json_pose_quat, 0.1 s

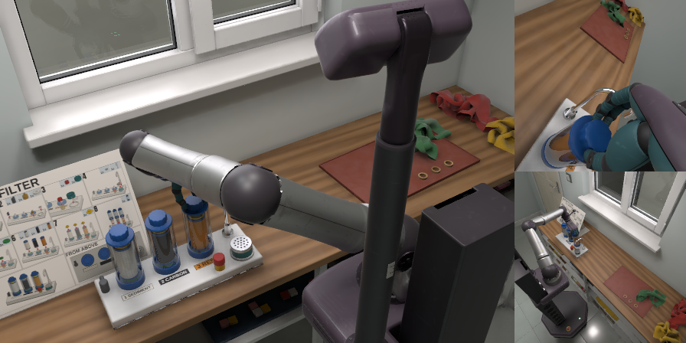R 474 260 1005, 1 0 -100, 3 -100 0, 34, tips 14 19 124, 23 69 125, 6 69 125, -10 42 56, -22 41 51. Base. Camera -507 595 1868, 70 -37 -61, -49 -87 -4
{"arm": {"position": [0.474, 0.260, 1.005], "rotation": [0.001, 1.000, 0.015, 0.005], "gripper": 0.034, "thumb": [0.014, 0.019, 0.124], "index": [0.023, 0.069, 0.125], "middle": [0.006, 0.069, 0.125], "ring": [-0.010, 0.042, 0.056], "little": [-0.022, 0.041, 0.051]}, "base": [0.000, 0.000, 0.000]}

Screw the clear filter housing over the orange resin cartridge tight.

{"arm": {"position": [0.475, 0.262, 1.003], "rotation": [0.000, 0.979, -0.205, 0.001], "gripper": 0.020, "thumb": [0.018, 0.034, 0.122], "index": [0.023, 0.063, 0.124], "middle": [0.006, 0.059, 0.123], "ring": [-0.010, 0.043, 0.056], "little": [-0.022, 0.042, 0.051]}}
